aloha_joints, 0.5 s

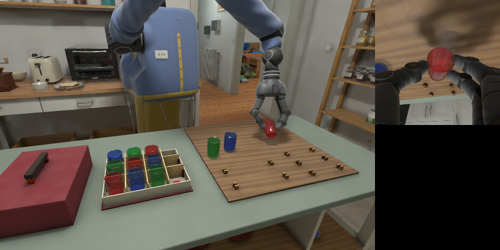R joints 117 -9 -116 100 -71 7 133, 694 206 81, 32 -16 -93, 46 89 0, 33, tips 0 -26 177, 15 32 178, -15 28 178. Torso joints 601. Base. Camera 1199 -388 404, -82 39 -42, 42 91 1
[2.047, -0.162, -2.023, 1.739, -1.238, 0.115, 2.327, 0.22, 0.000, -0.026, 0.177, 0.015, 0.032, 0.178, -0.015, 0.028, 0.178, 0.601, 0.000, 0.000, 0.000]

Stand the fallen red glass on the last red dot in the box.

[1.971, -0.009, -1.944, 1.638, -1.169, 0.375, 2.130, 0.12, 0.000, -0.012, 0.172, 0.015, 0.023, 0.176, -0.015, 0.015, 0.174, 0.601, 0.000, 0.000, 0.000]
